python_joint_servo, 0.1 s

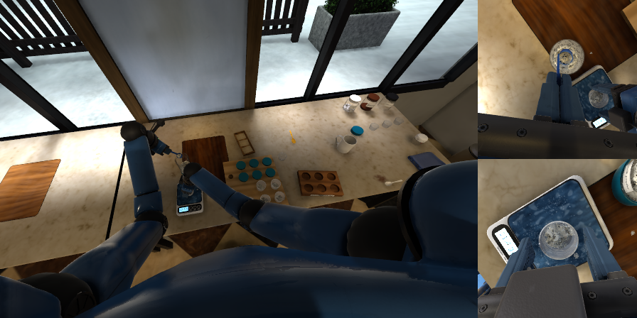R joints -40 27 56 11 -66 -33, 496 183 82, 11 32 -94, 94 -34 0, 66. L joints 7 24 93 12 -101 131, 623 233 259, 30 -17 -94, -71 -70 -10, 6. Torso joints 770. Base. Head -10 57. Camera 100 -12 922, 53 -10 -84, -18 -98 0
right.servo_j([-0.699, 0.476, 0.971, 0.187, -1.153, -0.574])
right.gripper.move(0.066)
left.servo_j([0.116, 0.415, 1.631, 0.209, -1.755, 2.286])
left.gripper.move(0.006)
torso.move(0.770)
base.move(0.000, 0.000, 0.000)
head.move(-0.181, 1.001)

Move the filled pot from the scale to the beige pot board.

right.servo_j([-0.704, 0.520, 0.841, 0.194, -1.065, -0.587])
left.servo_j([0.116, 0.416, 1.630, 0.210, -1.755, 2.285])
left.gripper.move(0.000)
head.move(-0.181, 1.000)
